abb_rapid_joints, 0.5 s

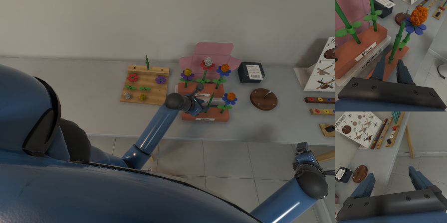R joints 30 -15 128 0 -58 -158, 454 -432 961, 71 -41 -58, -65 -70 -30, 94. L joints -15 -1 113 20 -69 155, 538 24 935, 57 -47 -67, -64 -77 0, 33. Torso joints 695. Base. Camera 92 25 1604, 45 19 -87, 39 -92 0
T_ROB_R: MoveAbsJ [30.1,-14.9,128.1,0.1,-58.3,-158.3], vmax, fine, tool0;
T_ROB_R: g_MoveTo 94.0;
T_ROB_L: MoveAbsJ [-14.5,-0.7,113.4,19.8,-68.7,154.9], vmax, fine, tool0;
T_ROB_L: g_MoveTo 33.5;
Set_torso [695.1];
Set_base [0.0,0.0,0.0];

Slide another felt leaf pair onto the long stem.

T_ROB_R: MoveAbsJ [30.0,-14.9,128.1,0.0,-58.3,-158.3], vmax, fine, tool0;
T_ROB_L: MoveAbsJ [5.7,-2.6,117.4,34.5,-82.2,135.3], vmax, fine, tool0;
Set_base [0.0,0.1,0.0];
